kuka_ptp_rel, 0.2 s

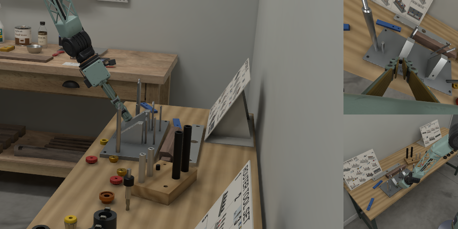R joints -10 27 128 -111 21 122, 782 16 918, 55 -24 -80, -16 -97 18, 12. Torso joints 13. Camera 386 -1909 1558, 28 91 -30, 96 -27 6

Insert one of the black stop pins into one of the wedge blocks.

GRIP(26.7)
